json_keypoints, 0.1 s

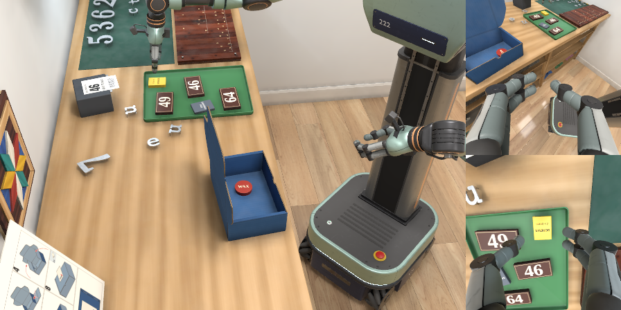R 478 -705 914, 9 -8 -99, -67 -74 0, 61, tips 0 -39 145, 12 38 146, -12 39 146. L 435 92 1018, 0 -82 -57, -99 -8 11, 22, tips 0 20 145, 12 -19 147, -12 -19 146. Base. Camera 1411 553 1957, -52 -50 -69, -69 72 0
{"right": {"points": [466.9, -695.5, 1032.8, 504.7, -674.9, 913.8, 450.5, -734.6, 913.6], "thumb": [0.0, -39.4, 145.3], "index": [11.5, 38.0, 146.3], "middle": [-11.5, 38.6, 146.3]}, "left": {"points": [434.8, 190.4, 1086.4, 414.6, 90.2, 1020.1, 455.8, 93.5, 1015.7], "thumb": [0.0, 19.7, 145.2], "index": [11.5, -19.0, 147.1], "middle": [-11.5, -18.8, 146.5]}, "base": [0.0, 0.0, 0.000]}

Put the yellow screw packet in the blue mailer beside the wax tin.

{"right": {"points": [467.2, -695.8, 1021.1, 505.4, -676.4, 901.9, 450.5, -735.6, 902.0], "thumb": [0.0, -39.7, 145.3], "index": [11.5, 38.3, 146.4], "middle": [-11.5, 39.0, 146.3]}, "left": {"points": [434.7, 190.9, 1086.3, 414.3, 90.7, 1020.1, 455.8, 93.9, 1015.6], "thumb": [0.0, 20.0, 145.2], "index": [11.5, -19.6, 147.0], "middle": [-11.5, -19.1, 146.6]}}
